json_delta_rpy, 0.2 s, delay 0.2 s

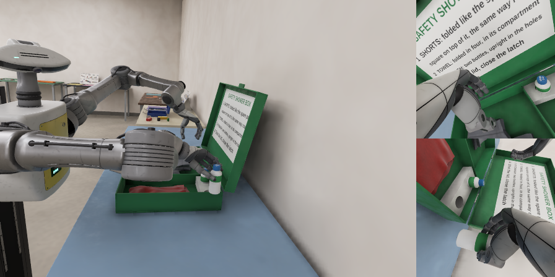R 673 -37 180, 72 -39 -57, 47 88 0, 37, tips 14 25 134, 26 77 135, 7 78 135, -12 72 131. L 623 348 224, 0 0 -100, -98 -18 0, 59, tips 12 -13 134, 25 -88 135, 7 -89 135, -11 -89 131. Base. Camera 464 -874 557, 19 95 -26, 98 -18 8

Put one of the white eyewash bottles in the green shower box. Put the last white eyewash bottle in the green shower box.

{"right": {"position": {"x": 0.3, "y": 16.0, "z": -0.1}, "grip": 0.21}, "left": {"grip": 0.56}}
